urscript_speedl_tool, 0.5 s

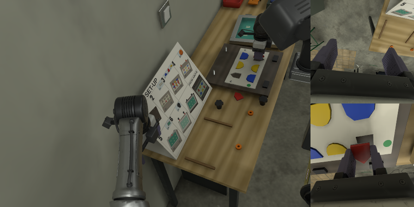R 324 967 1048, 0 100 0, 46 0 89, 32. L -167 700 436, 0 100 0, 47 0 88, 94. Base. Camera 1041, -15 75 64, 98 20 0

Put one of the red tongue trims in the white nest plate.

speedl(in_tool([0.000, 0.012, 0.032, 0.00, 0.00, 0.01]), a=5) # right
rq_move(192) # right
speedl(in_tool([0.000, 0.000, 0.000, 0.00, 0.00, 0.00]), a=5) # left
rq_move(0) # left
set_base([0.000, 0.000, 0.000])
